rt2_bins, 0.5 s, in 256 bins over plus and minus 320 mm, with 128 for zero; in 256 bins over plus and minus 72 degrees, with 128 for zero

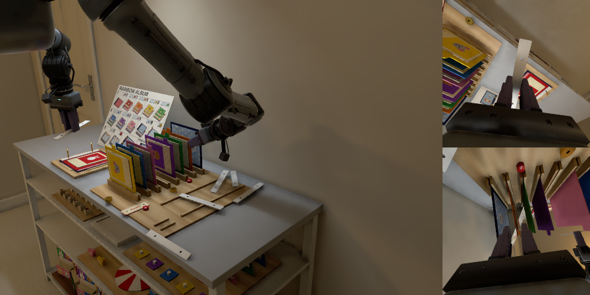R 554 -220 151, 37 78 -50, -91 42 0, 23. L 406 171 213, 11 0 -99, 0 100 0, 19. Base. Camera -519 -706 555, 88 32 -34, 34 -94 -1

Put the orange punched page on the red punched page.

0 133 141 120 128 128 130 192 128 128 128 128 128 128 216 128 128 128
